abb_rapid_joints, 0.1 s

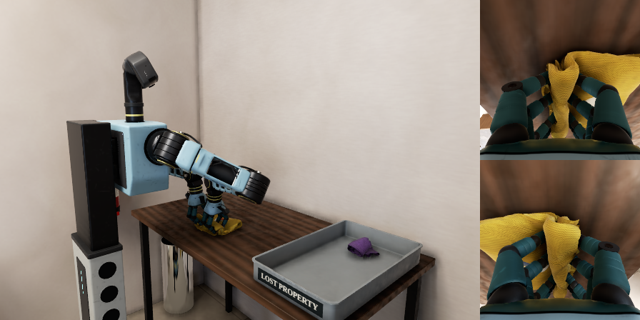R joints 59 36 -92 117 54 -76 -97, 355 -47 20, 9 14 -99, -100 -1 -9, 21, tips 19 -21 129, 19 15 127, -19 14 127, -19 -16 128. L joints 51 37 -84 118 -129 80 80, 352 52 21, 8 -14 -99, 100 0 8, 15, tips 18 17 128, 19 -14 127, -19 -12 127, -19 14 127. Torso joints 740. Base. Camera -402 -1123 562, 63 76 -18, 77 -64 0
T_ROB_R: MoveAbsJ [58.8,35.6,-91.6,116.8,54.1,-75.8,-96.8], vmax, fine, tool0;
T_ROB_R: g_MoveTo 20.5;
T_ROB_R: Set_thumb [18.7,-21.4,128.5];
T_ROB_R: Set_index [18.6,15.4,127.4];
T_ROB_R: Set_middle [-18.6,13.5,126.8];
T_ROB_R: Set_ring [-18.6,-16.1,127.6];
T_ROB_L: MoveAbsJ [51.5,36.7,-84.3,117.8,-128.5,80.0,80.2], vmax, fine, tool0;
T_ROB_L: g_MoveTo 14.9;
T_ROB_L: Set_thumb [18.5,17.3,128.3];
T_ROB_L: Set_index [18.6,-13.8,127.2];
T_ROB_L: Set_middle [-18.6,-12.4,126.7];
T_ROB_L: Set_ring [-18.6,14.2,127.5];
Set_torso [740.3];
Set_base [0.0,0.0,0.0];

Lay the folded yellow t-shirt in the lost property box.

T_ROB_R: MoveAbsJ [58.5,35.7,-92.1,117.6,53.0,-76.0,-96.0], vmax, fine, tool0;
T_ROB_R: g_MoveTo 8.8;
T_ROB_R: Set_thumb [18.7,-15.4,128.7];
T_ROB_R: Set_index [18.6,11.0,127.5];
T_ROB_R: Set_middle [-18.6,8.7,127.0];
T_ROB_R: Set_ring [-18.6,-10.8,127.2];
T_ROB_L: MoveAbsJ [51.2,36.8,-84.5,118.1,-128.9,79.9,80.5], vmax, fine, tool0;
T_ROB_L: g_MoveTo 16.0;
T_ROB_L: Set_thumb [18.5,16.3,129.6];
T_ROB_L: Set_index [18.6,-15.9,129.3];
T_ROB_L: Set_middle [-18.6,-14.4,129.3];
T_ROB_L: Set_ring [-18.6,15.0,129.0];
Set_base [-0.1,0.0,0.0];
